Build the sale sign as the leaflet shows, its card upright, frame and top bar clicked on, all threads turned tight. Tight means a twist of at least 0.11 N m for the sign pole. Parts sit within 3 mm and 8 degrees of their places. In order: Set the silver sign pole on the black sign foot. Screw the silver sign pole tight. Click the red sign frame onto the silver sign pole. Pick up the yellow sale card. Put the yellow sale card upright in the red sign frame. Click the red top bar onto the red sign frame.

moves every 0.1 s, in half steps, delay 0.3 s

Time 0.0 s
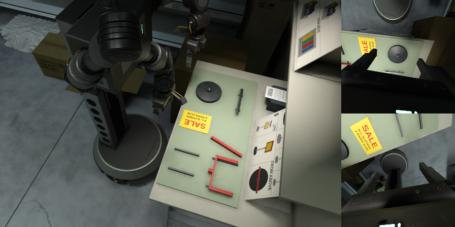C557 R497727401500600500459500409110e471607373 L531724475500600500542500591110e563641525

hold
R500494500 L500494500
R500480500e498482501 L500480500e500482500
R500462500e498464501 L500462500e500464500
R498450501e497452499 L498450501e498450501
R498446501e493450499 L498446501e497448503
R498450501e496452500 L498450501e499452503
R500460500e504458500 L500458500e502458499
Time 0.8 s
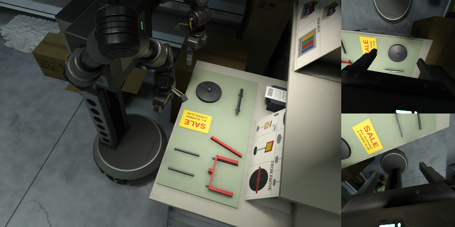C557 R498722401500600500458500409110e470603373 L531719475500600500542500591110e563637526

R500476500e515468500 L500476500e504470494
hold
hold
hold
R500498500
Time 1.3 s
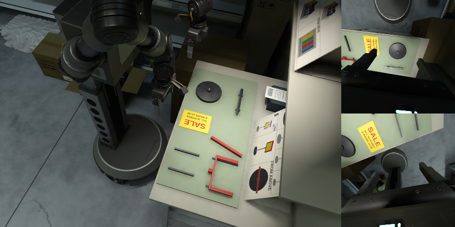C557 R497712402500600500458500409110e470592373 L531709475500600500542500591110e563626526

hold
L500498500
B500500496
B500500488
B500500479
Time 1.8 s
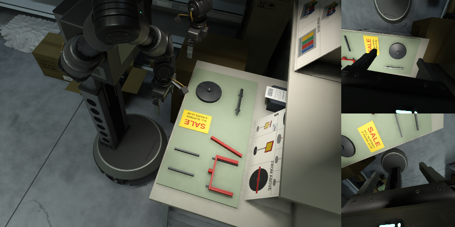C557 R497712401500600500458500409110e471592373 L531709475500600500542500591110e563626525

B500500470
R497500497 B500500462
L498500496 B500500454
B500500448
B500500442
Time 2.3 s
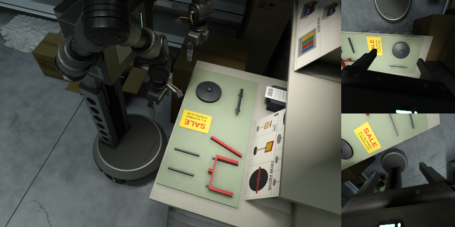C557 R492712397500600500452500412110e465592372 L531709469500600500548500588110e566626518

B500500435
R497498499 B500500429
B500500426
L497498499 B500500422
B500500419
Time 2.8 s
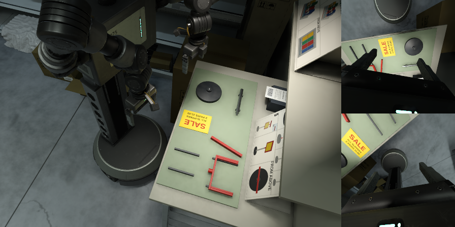C557 R475712387500600500435500424110e444592367 L528709448500600500565500576110e572626491

B500500416
R498500501 B500500416
B500500416
B500500417
B500500419
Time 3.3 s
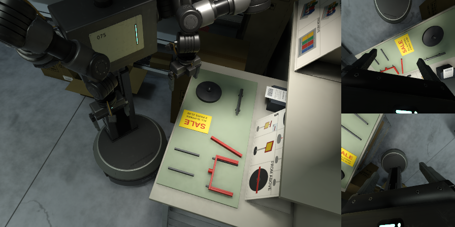C557 R447712379500600500415500447110e412592369 L515709422500600500585500553110e571626451

B500500421
B500500424
B500500429
B500500434
B500500439
